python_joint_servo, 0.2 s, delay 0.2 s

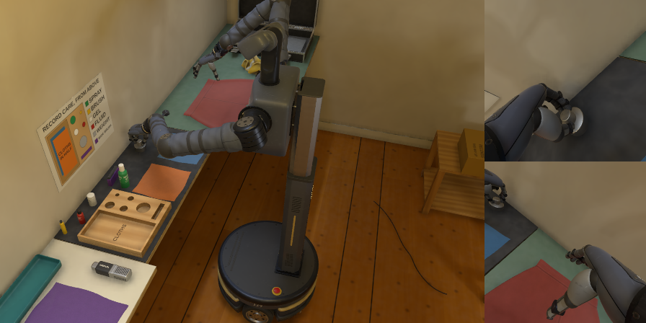R joints -4 132 -25 123 83 -14 46, 440 -424 235, 0 0 -100, 100 0 0, 96, tips 15 -12 123, 21 106 124, 4 106 125, -13 107 122, -28 104 102. L joints 70 4 -95 62 31 -48 69, 673 -68 46, 16 -4 -99, -96 24 -17, 18, tips 15 -29 124, 24 -63 125, 6 -62 125, -10 -40 64, -21 -39 58. Torso joints 719. Base. Camera -189 1435 1343, 17 -74 -65, -97 -24 1
right.servo_j([-0.065, 2.297, -0.431, 2.146, 1.448, -0.246, 0.797])
right.gripper.move(0.096)
right.move_thumb(0.015, -0.012, 0.123)
right.move_index(0.021, 0.106, 0.124)
right.move_middle(0.004, 0.106, 0.125)
right.move_ring(-0.013, 0.107, 0.122)
right.move_little(-0.028, 0.104, 0.102)
left.servo_j([1.224, 0.073, -1.662, 1.075, 0.536, -0.846, 1.205])
left.gripper.move(0.018)
left.move_thumb(0.015, -0.029, 0.124)
left.move_index(0.024, -0.063, 0.125)
left.move_middle(0.006, -0.062, 0.125)
left.move_ring(-0.010, -0.040, 0.064)
left.move_little(-0.021, -0.039, 0.058)
torso.move(0.719)
base.move(0.000, 0.000, 0.000)

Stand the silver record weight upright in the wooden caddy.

right.servo_j([-0.065, 2.302, -0.431, 2.149, 1.451, -0.245, 0.798])
left.servo_j([1.281, 0.281, -1.678, 1.385, 0.533, -0.932, 1.264])
left.gripper.move(0.002)
left.move_thumb(0.018, -0.059, 0.113)
left.move_index(0.021, -0.047, 0.119)
left.move_middle(0.005, -0.049, 0.118)
left.move_ring(-0.010, -0.040, 0.060)
left.move_little(-0.020, -0.039, 0.054)
